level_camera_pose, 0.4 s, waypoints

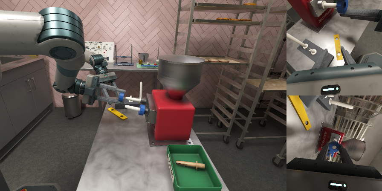R -90 295 648, 97 24 6, 23 -96 19, 42. L -146 379 775, 45 77 -46, -71 0 -70, 56. Base. Camera 440, 1 40 92, 100 -4 0
R477574412597524506523404519042 L464595444545577454429500430056 B500500500

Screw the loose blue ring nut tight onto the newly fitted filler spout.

R484575412597524506523404519032 L463595444
